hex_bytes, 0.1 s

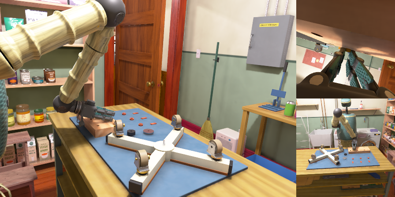R -176 367 1050, 88 33 36, -38 0 93, 14. Base. Camera 449, 1 25 97, 100 -5 0

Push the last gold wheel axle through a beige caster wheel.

7B48047E2800800800FF1800800800
